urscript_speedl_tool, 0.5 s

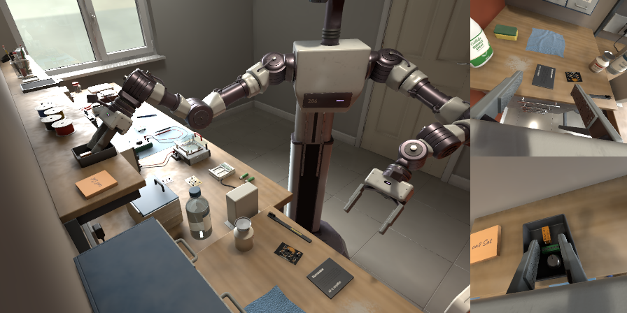R -431 395 682, -60 63 -49, -63 0 77, 34. L 326 574 553, -66 57 -49, -59 0 81, 94. Camera 775, -3 54 84, 100 5 0

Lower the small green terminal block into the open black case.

speedl(in_tool([0.074, -0.002, -0.082, 0.00, -0.01, 0.00]), a=5) # right
rq_move(118) # right
speedl(in_tool([0.000, 0.000, 0.000, 0.00, 0.00, 0.00]), a=5) # left
rq_move(25) # left
